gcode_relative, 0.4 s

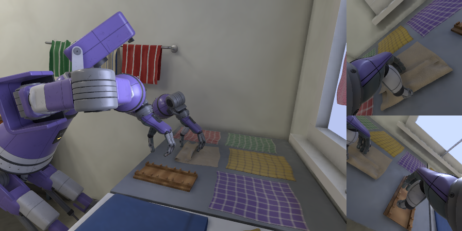R 469 -57 859, 0 0 -100, 99 -15 0, 40, tips 15 19 125, 21 74 125, 4 75 125, -12 75 122. L 574 150 809, -8 2 -100, -98 16 8, 62, tips 15 -8 124, 21 -85 125, 4 -85 125, -12 -86 121. Base. Camera 593 -818 1157, -11 97 -21, 99 12 6

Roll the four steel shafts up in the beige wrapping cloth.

T1 G91 G1 X0.0 Y0.0 Z0.0 A0.0 B0.0 C0.0 S40.6
T2 G91 G1 X0.9 Y-0.3 Z9.0 A0.0 B0.0 C0.0 S62.1
